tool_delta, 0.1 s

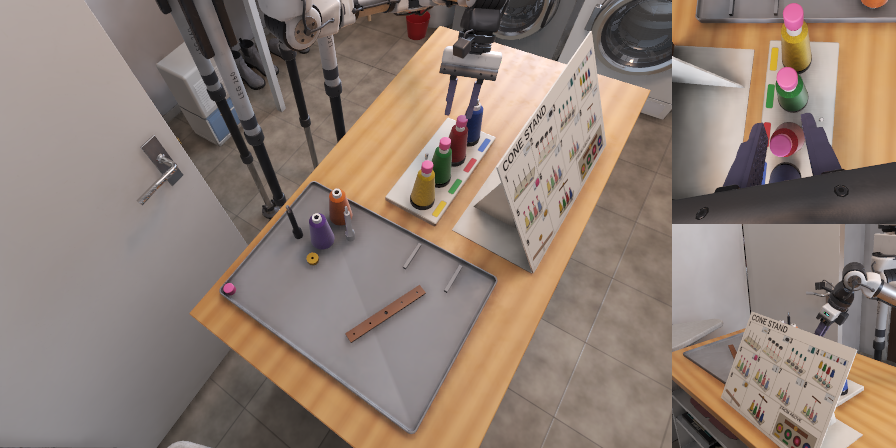R 199 633 632, -16 87 -46, -94 0 34, 34. Base. Camera 820, -9 86 50, 99 11 0

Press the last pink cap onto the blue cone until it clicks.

R539529505500496500500 B500500500
